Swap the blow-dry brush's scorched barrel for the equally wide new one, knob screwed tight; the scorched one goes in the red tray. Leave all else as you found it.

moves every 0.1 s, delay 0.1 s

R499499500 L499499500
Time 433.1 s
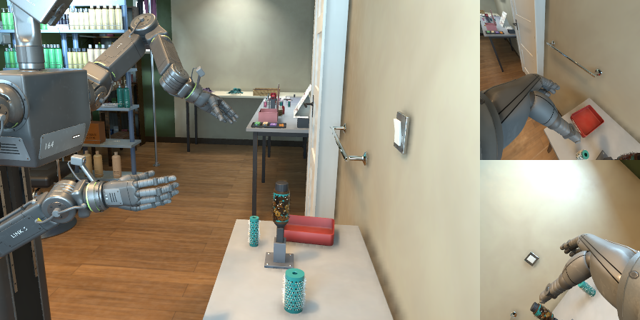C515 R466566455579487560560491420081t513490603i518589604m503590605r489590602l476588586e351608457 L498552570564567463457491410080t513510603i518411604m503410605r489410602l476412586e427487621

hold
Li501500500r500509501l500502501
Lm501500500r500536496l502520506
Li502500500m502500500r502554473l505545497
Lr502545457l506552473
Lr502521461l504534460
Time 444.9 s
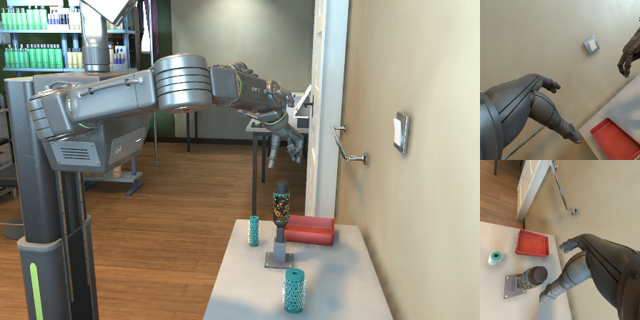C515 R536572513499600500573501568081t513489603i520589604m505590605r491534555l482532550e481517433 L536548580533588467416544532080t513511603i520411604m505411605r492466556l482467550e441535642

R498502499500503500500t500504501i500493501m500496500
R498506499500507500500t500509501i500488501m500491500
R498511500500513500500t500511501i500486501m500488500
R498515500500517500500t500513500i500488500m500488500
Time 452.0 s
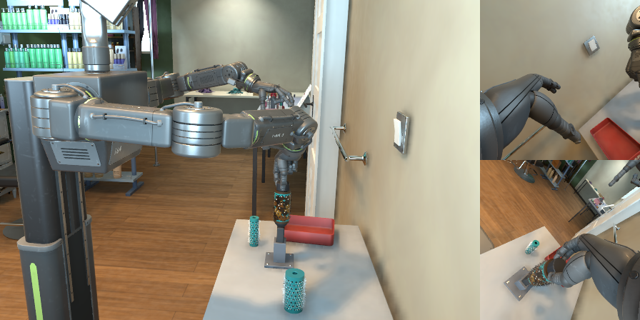C515 R535588513500600499488501599024t514521605i520556605m505559606r492533550l482533545e486539441 L537548580533588467416544532080t513511603i520411604m505411605r492466556l482467550e441534642

R498499499499537499500t500499500i500502500m500502500e493482474
R498499498499557499500t499499500i500502500m500502500
R498499499500562499500t500497500i500504500m500504500
R498499500502561500500e494447496
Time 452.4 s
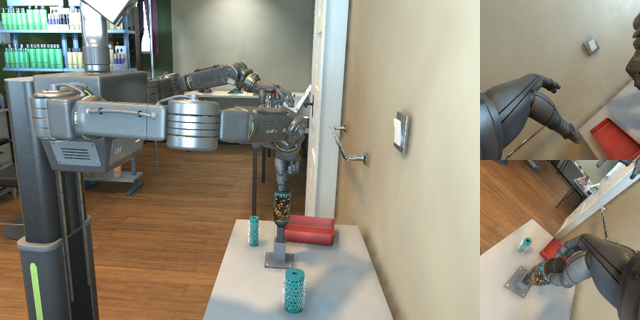C515 R535588513500600498513502599029t514518605i520558605m505561606r492533551l482533546e484535436 L536548580533588467416544532080t513511603i520411604m505411605r492466556l482467550e441535642

R498499501502558500500i500503500e496454506
R497499501502557500500t500499500m500499500r500500501l500500501e499469512
R498498500502561499500t499499500r500500502
R500498500501566499500t499500500l500500502
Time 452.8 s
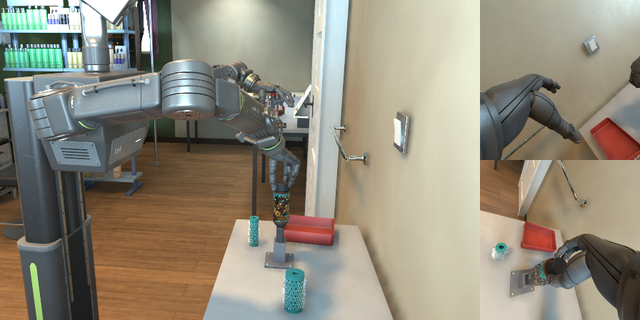C515 R535588513499600498573502568035t514516605i520562605m505564606r492533552l482533546e483520436 L536548580533588467416544532080t513511603i520411604m505411605r492466556l482467550e441535642

R501498500501571498500r500500502e510495542
R501498500500571498500t499502500i499498500m500498500r500500503l500500503e510494553
R500498500499553498500t499505500i499495500m500494500
R499498500499527499500t499505500
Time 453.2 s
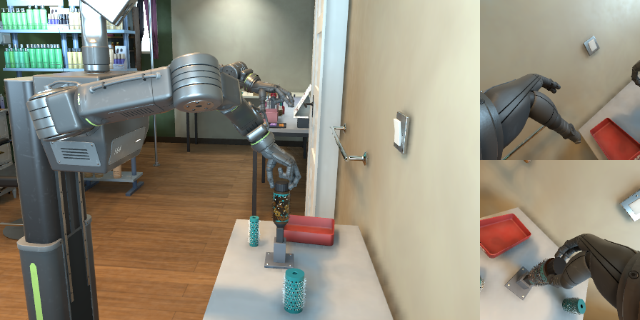C515 R535588513499600501599501488033t513517605i520561605m505562606r492533555l482533549e485517447 L536548580533588467416544532080t513511603i520411604m505411605r492466556l482467550e441534642

R498499499499491500500t500505500i500495500m500497500e499498496
R498499498500461500500t501507498i500498499m500497498r500500499l500500499
R498499497500440500500t502515496i500495498m500493497r500500498l500500498e492500459
R497499498500432500500t502521493i499492497m500489495r500500497l501500498
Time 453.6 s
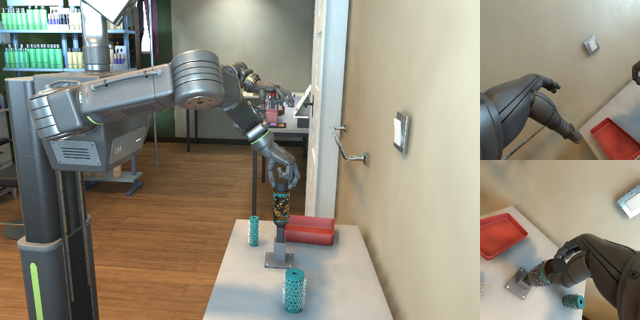C515 R535588514500600500600500490027t513519605i520557605m505560606r492533556l482533550e485516449 L537548580533588467416544532080t513511603i520411604m505411605r492466556l482467550e441534642

R498499498501432500500t500519494m500489496l501500498
R499498499501436500500i499492498m500488496r500500497l501501498
R500498499502440500500t498518494
R501498499502441499500r500500498l500500498
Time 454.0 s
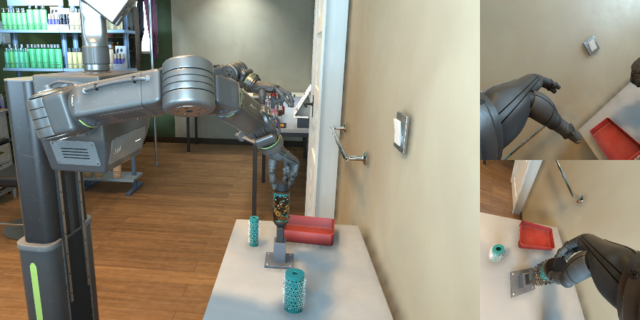C515 R534588513499600498572502569024t515522604i520556604m505559605r492533552l483533547e483518437 L536548580533588467416544532080t513511603i520411604m505411605r492466556l482467550e441534642

R500498499502440500500r500500498l500500498
R499498498502436500500
R498498499502435501500t498515496i499494499m500491497r500500498
R498498500503452501500t499506499i500498500m500496499r499500500
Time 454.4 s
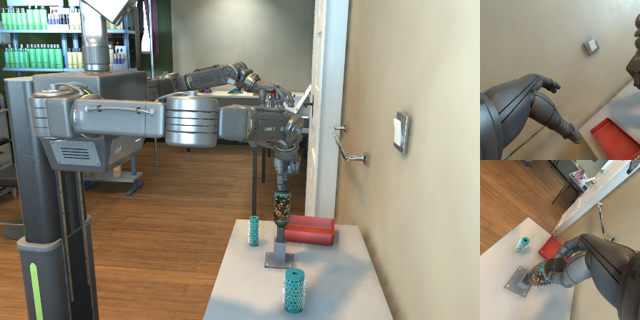C515 R535588513500600498520502598024t515522604i520556604m505559605r492533550l482534545e484533435 L536548580533588467416544532080t513511603i520411604m505411605r492466556l482467550e441534642

R498498501502477501500t500499500i500501500m500501500r500500501l500500501
R498499500501513500500t500499500i500501500e498496491
R498499499500542500500t500499500i500502500m500502500
R498499498500558500500t500499500i500503500m500503500e489466468
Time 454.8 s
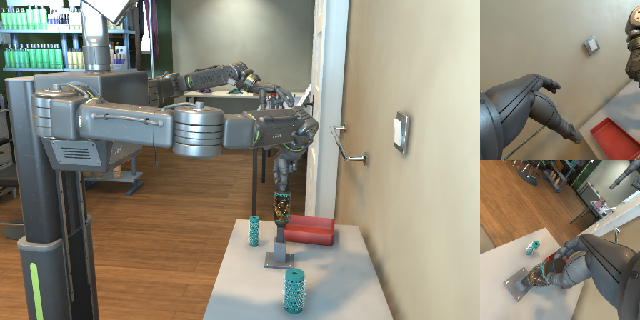C515 R535588513500600499491501600028t515519604i520557605m505561605r492533551l482534546e486539442 L537548580533588467416544532080t513511603i520411604m505411605r492466556l482467550e441534642

R498499499501562499500t500498500i500503500
R498499500501560499500m500501500
R498499501501558500500m500500499e497457508
R498498501502558500500m500499500r500500501
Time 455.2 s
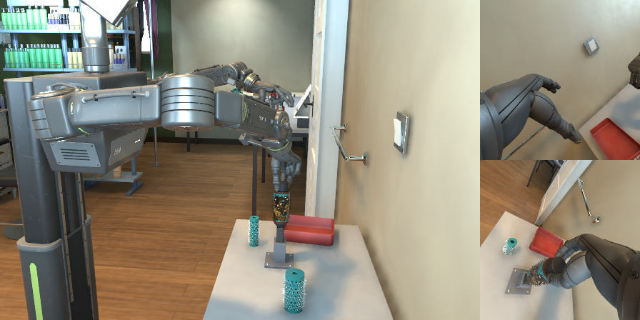C515 R535588513500600498558502582032t515517604i520561605m505563605r492533551l482534546e483525434 L536548580533588467416544532080t513511603i520411604m505411605r492466556l482467550e441535642

R499498500502562499500t499499500l500500501
R500498500501567498500i500501500r500500503l500499502
R501498500500571498500e510496544
R501498500500568498500t499503500i500498500m500497500r499501504l500499503e509495551
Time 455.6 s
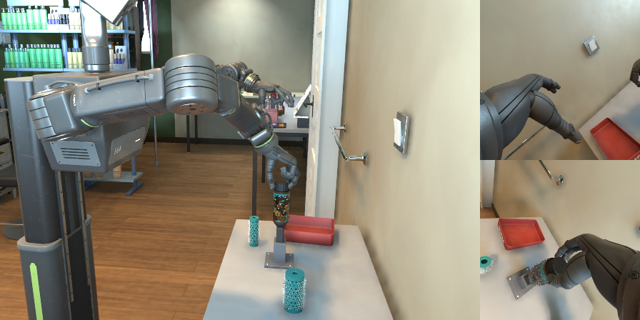C515 R535588513499600500594501533033t514517604i520561605m505563605r492533552l482533547e484518440 L536548580533588467416544532080t513511603i520411604m505411605r492466556l482467550e441534642

R500498500500548499500t499505500i500496500m500495500
Rm500495500l500500502
R498499498499508500500t500499500i500496501m500499500
Rt501508498i499498499m500496498r500500499l500501500
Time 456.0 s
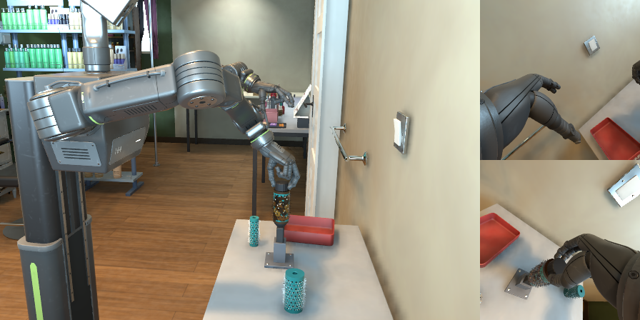C515 R535588514500600500596500473029t512518605i520558605m505561606r491534556l482532550e486516453 L537548580533588467416544532080t513511603i520411604m505411605r492466556l482467550e441535642

Rt502516496i499495499m499492497r500500497l501500498
R498499500500500500500t503523494i498493498m499489496
Rt503521494i499492498l501500498
Rt503521494i499490497m500488496r500500498l501500498
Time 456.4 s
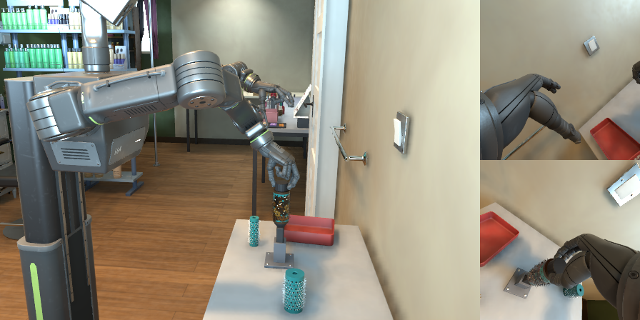C515 R535588513500600500596500472027t513520604i520558605m505561605r491534553l482533548e486516453 L536548580533588467416544532080t513511603i520411604m505411605r492466556l482467550e441535642

Rt502520494r500500498
Rt501516496i499492498m500489497r500500498l500500498
R498499498500493500500t501513497i499495499m500491497r500500498l500500498
R498499499500472500500r500500498
R498499499500451500500r500500498l500501498e494501464
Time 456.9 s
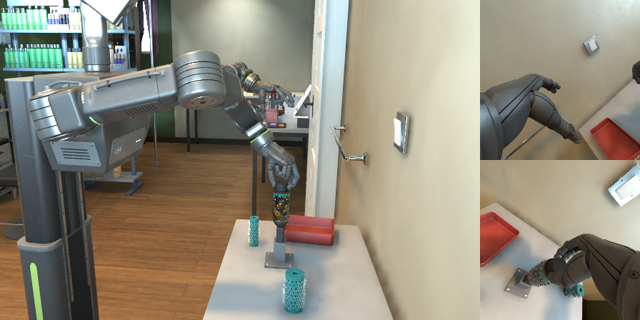C515 R535588513500600500596500473026t513520604i520557605m505560605r492534551l482533546e486516453 L536548580533588467416544532080t513511603i520411604m505411605r492466556l482467550e441535642

R498499498501436500500t499515496r500501498e491501457
R498499497501431500500t499516495i499493498m500490497r500501498
R498499498501433500500t498518495i499492498m500489497l500501499
R499499499501438499500t498519494r500501499
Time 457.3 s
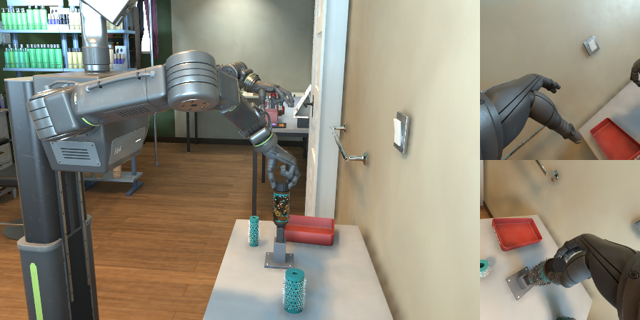C515 R535588513499600499596501526025t515521604i520557605m505560605r492534549l482534544e483516441 L536548580533588467416544532080t513511603i520411604m505411605r492466556l482467550e441535642

R500498500501441499500m500488496r500501499
R500499499502441499500l500501499
R500499499502439500500r500501499
R499499498502434501500
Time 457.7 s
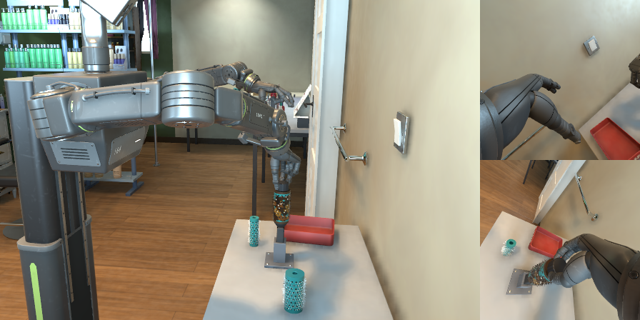C515 R535588513500600498547502588025t514521604i520557605m505560605r492535548l482535543e483526434 L536548580533588467416544532080t513511603i520411604m505411605r492466556l482467550e441535642

R498499499502440501500t499512497i499495499m500493498
R497499500503460501500t500502500i500499500m500499500
R497499501502490500500t500499500i500501500m500501500r500499501
R498499500500525500500t500499500i500502500m500502500e494490481
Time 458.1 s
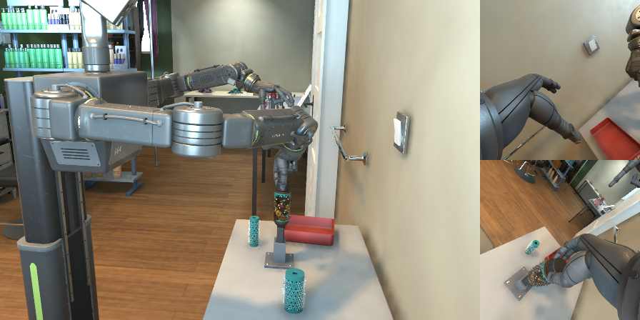C515 R535588513500600500483500599026t515520604i520557605m505560605r492536547l482535542e486539442 L537548580533588467416544532080t513511603i520411604m505411605r492466556l482467550e441535642

R499499499499550499500t499499500i500502500m500502500
R498499499500561500500t500498500i500503500m500503500
R498499500501561499500e492450487
R498499501502559500500i500502500m500501500l500499501
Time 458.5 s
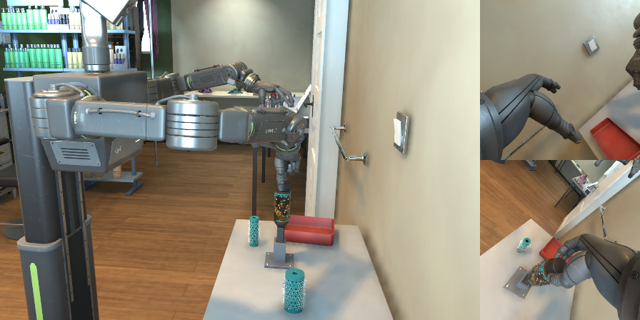C515 R535588513500600498525502597031t514518605i521559605m505563606r492535548l482535542e484533435 L536548580533588467416544532080t513511603i520411604m505411605r492466556l482467550e441534642

R497499501501558500500t500499500m500499500r500500501l500499502e498461511
R498499500501560500500t499499500l500499503
R500498500501564499500i500501500r500500502l501499503
R501497499501569498500l501499503
